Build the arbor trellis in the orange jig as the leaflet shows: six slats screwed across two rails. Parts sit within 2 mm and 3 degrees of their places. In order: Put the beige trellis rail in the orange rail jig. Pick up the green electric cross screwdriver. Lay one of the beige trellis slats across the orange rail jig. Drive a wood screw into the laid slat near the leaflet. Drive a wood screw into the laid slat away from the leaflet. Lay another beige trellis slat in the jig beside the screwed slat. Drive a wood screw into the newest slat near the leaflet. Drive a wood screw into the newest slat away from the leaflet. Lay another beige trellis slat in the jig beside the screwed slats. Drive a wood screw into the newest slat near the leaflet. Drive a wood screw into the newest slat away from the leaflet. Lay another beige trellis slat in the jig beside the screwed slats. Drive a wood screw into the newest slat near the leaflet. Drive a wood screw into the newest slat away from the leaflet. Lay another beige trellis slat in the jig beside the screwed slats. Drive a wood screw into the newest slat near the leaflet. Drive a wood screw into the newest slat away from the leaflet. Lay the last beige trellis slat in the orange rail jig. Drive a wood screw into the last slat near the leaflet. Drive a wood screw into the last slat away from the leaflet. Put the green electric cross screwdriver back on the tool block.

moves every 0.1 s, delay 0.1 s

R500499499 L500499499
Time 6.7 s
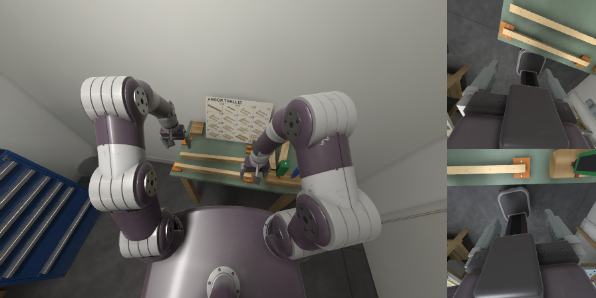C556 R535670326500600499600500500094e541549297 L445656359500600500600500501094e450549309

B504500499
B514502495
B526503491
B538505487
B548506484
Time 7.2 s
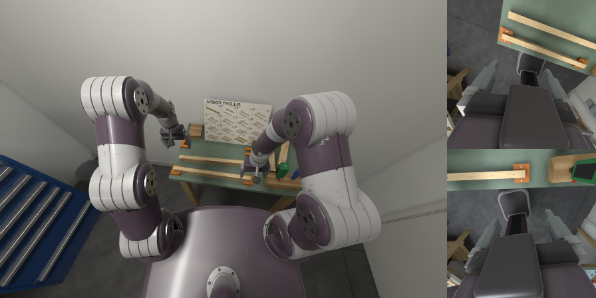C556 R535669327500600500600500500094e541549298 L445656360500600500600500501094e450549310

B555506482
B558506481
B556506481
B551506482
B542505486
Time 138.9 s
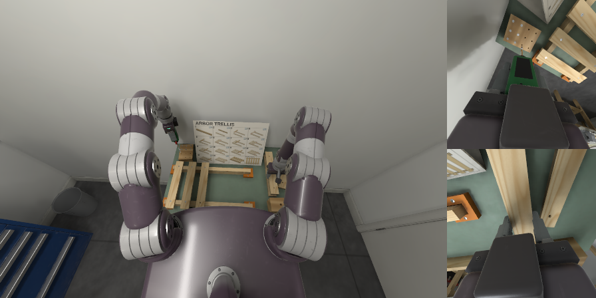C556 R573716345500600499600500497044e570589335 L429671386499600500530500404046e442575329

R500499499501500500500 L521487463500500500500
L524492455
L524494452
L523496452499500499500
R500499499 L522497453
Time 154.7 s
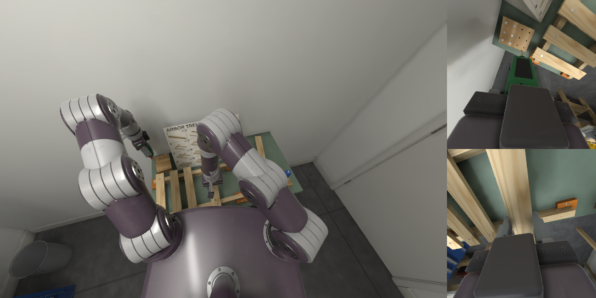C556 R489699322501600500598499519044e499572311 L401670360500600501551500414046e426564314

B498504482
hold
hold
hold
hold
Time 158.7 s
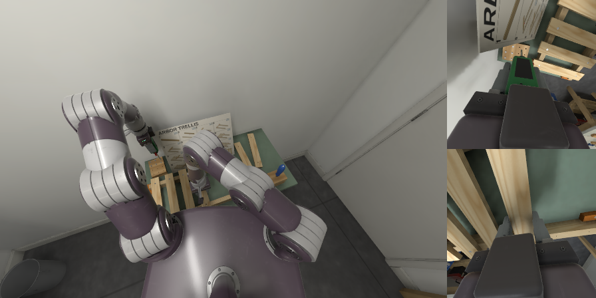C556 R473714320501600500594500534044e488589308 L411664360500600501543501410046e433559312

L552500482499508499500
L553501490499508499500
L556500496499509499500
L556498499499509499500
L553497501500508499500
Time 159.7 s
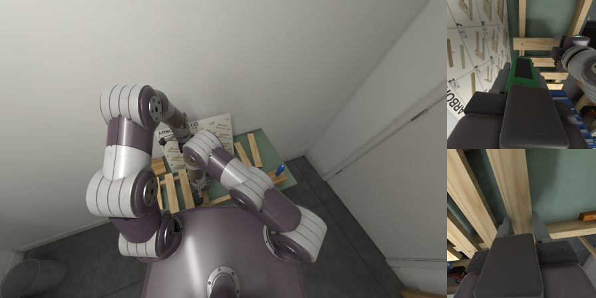C556 R473714320500600500594500534044e488589308 L458666354500600499518499402046e457554310

hold
hold
hold
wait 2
L501498500
hold
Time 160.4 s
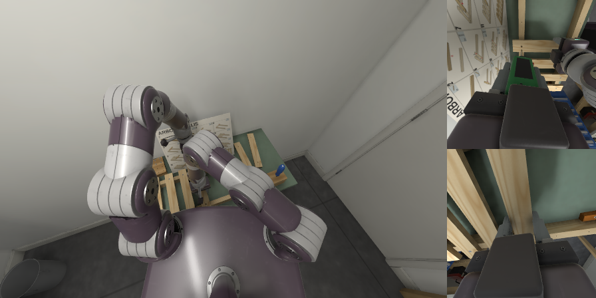C556 R473714320500600500594500534044e488589308 L459667354501600499518499402046e457554310

hold
hold
L497495500
L490493501500498500500
L478497501500496500500
L466502500500495500500
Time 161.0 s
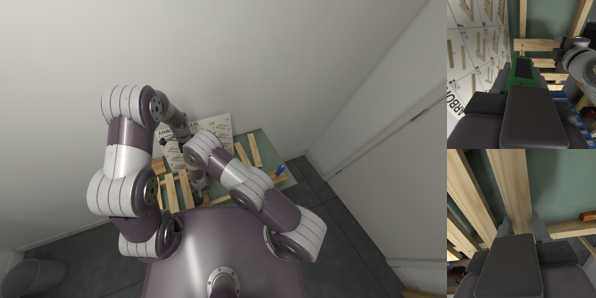C556 R473714320500600500594500534044e488589308 L457665354501600499519499402046e456554310

L458505500501494500500
L453505500501493501500
L451504500500492501500
L451502503500492501500
L452502506500492501500
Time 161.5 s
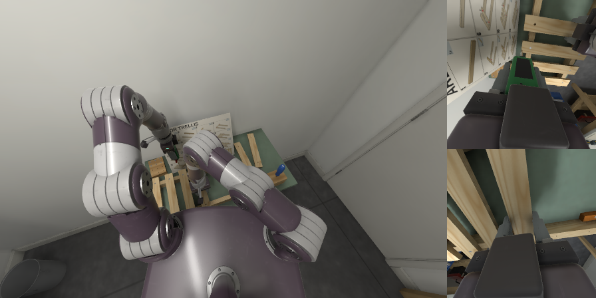C556 R473714320500600500594500534044e488589308 L434668355502600500530499405046e444556312

L452501510501493501500
L455502515501493501500
L457504521501493501500
L465508524501493501500
L474511524501494501500
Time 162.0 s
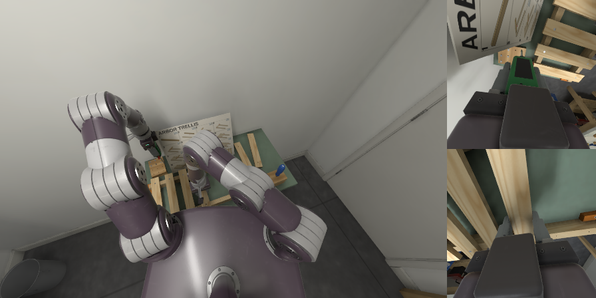C556 R473714320500600500594500534044e488589308 L409671361502600500543499410046e430564316

L485513518501495501500
L494513510501497501500
L499507503
hold
hold
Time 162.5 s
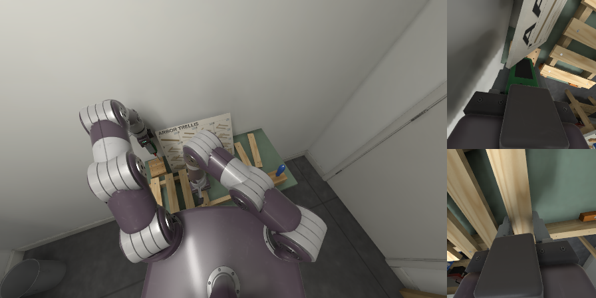C556 R473714320500600500594500534044e488588308 L401678369501600501550500413046e425574321

hold
L501502499
L500507498
L500507498
L501504498
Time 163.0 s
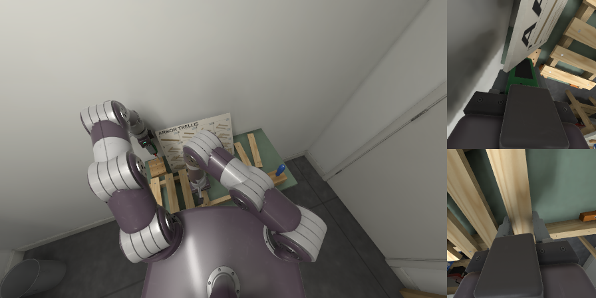C556 R473714320500600500594500534044e488589308 L400680369501600501549500413046e425575322

L502503498
L502503498
L501503499
L501504499
L501505499
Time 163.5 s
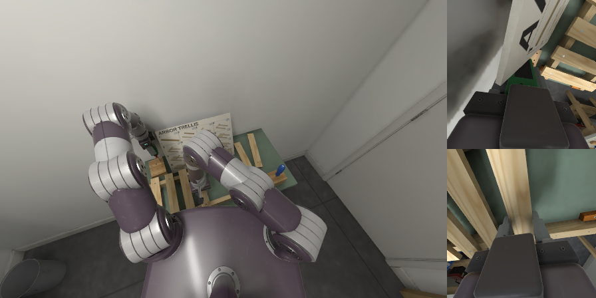C556 R473714320500600500594500534044e488589308 L400682369501600501549500413046e424577323

hold
hold
L501501498
L502492498500500500500
L501481498
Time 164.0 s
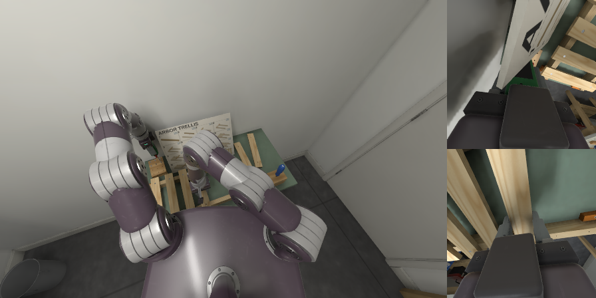C556 R473714320500600500594500534044e488589309 L400683369501600501550500413046e424578323

L501471499
L503468497
L507471492
L513476486
L525483477500504500500
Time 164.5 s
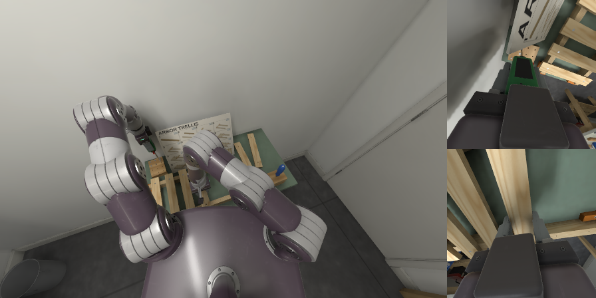C556 R473714320500600500594500534044e488588308 L401671368501600501550501413046e426569318

L536488469500507500500
L544492469499509500500
L549494475499509500500
L553495484499509499500
L555496491499509499500
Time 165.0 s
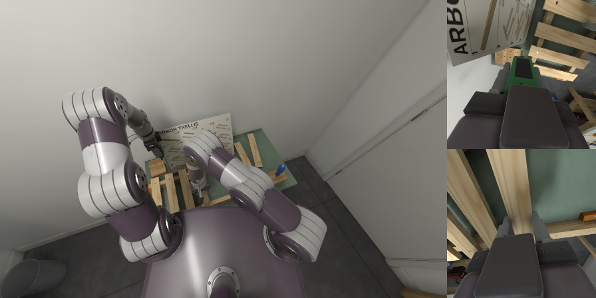C556 R473714320500600500594500534044e488589309 L420665355500600501539501408046e437556310

L556495497499509499500
L556494500499509499500
L553495500500509499500
L548498499500508499500
L535503499500505499500
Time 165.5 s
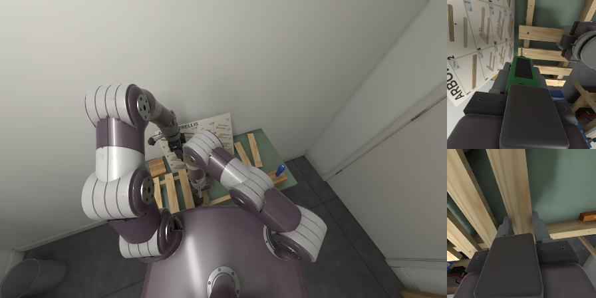C556 R473714320500600500594500534044e488589308 L449663354500600500523500403046e452552308

L522508499
L510506499
L504501499500500500500
L501498499
hold
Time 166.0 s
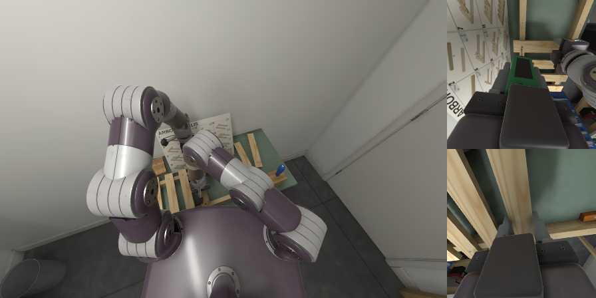C556 R473714320500600500594500534044e488589308 L459666354501600500519500402046e458554310

hold
L501501498
L501503498
L500504498
L500503498
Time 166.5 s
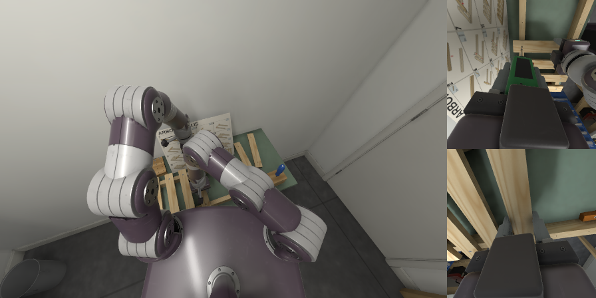C556 R473714320500600500594500534044e488589308 L459667354501600500519500402046e457555310

L501503498
L502504498
L501504499
L501504499
L501504499
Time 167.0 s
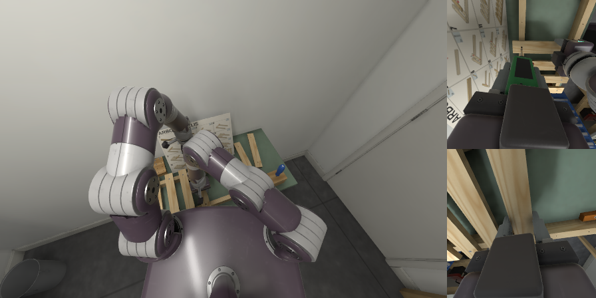C556 R473714320500600500594500534044e488589308 L459670354501600500519500402046e457556312

hold
hold
hold
L501499499
L501501499
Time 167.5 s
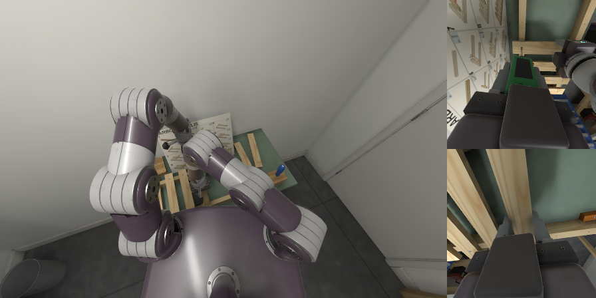C556 R473714320500600500594500534044e488589308 L459672354501600500519500402046e458557313

L501503499
L501503499
L501503499
L501504499
hold
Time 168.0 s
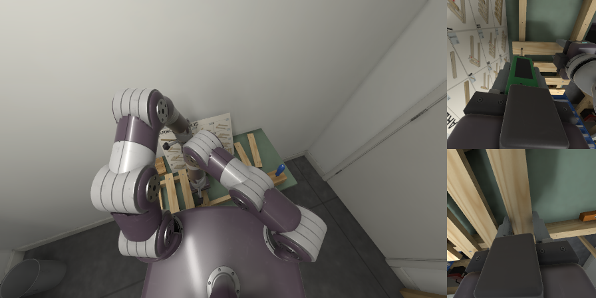C556 R473714320500600500594500534044e488589309 L459673354501600500519500402046e457558314

hold
L501503498
hold
hold
hold
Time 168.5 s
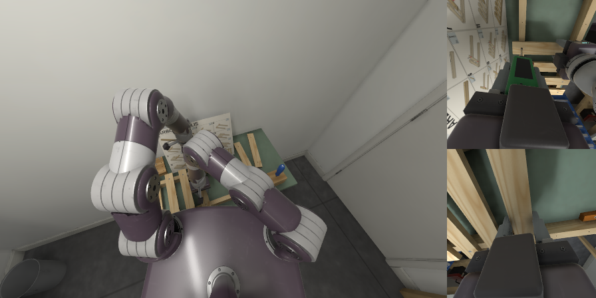C556 R473714320500600500594500534044e488589309 L459673354501600500519500402046e457558314

L501503499
L501506499
L501508499
L501510499501501500500
L501511499
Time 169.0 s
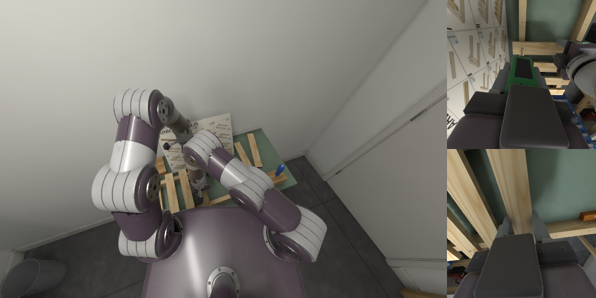C556 R473714321500600500594500534044e488589309 L459674355501600500519500402046e457559315

L501512499
hold
L500512499
L500513499
hold
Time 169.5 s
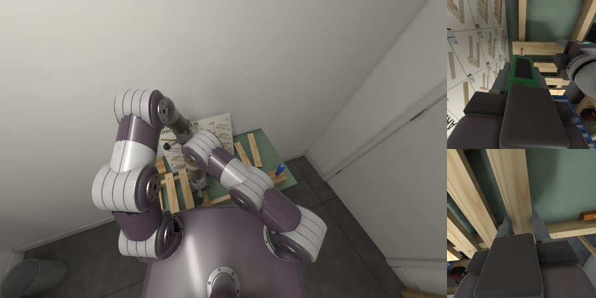C556 R472714321500600500594500534044e487589310 L459674355501600500519500402046e457559316

L501512499
L501512499500502500500
hold
L501512499
L500512499
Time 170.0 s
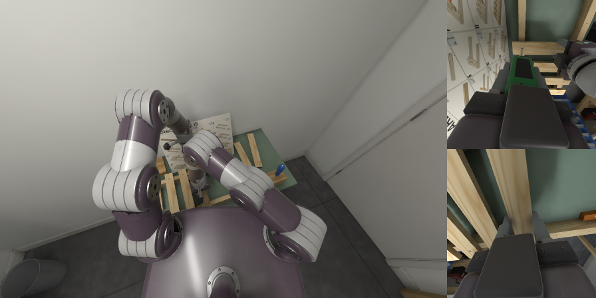C556 R473714321500600500594500534044e487589309 L459675355500600499518499402046e457559316

L500513499
hold
hold
L501512499501502500500
L501513499
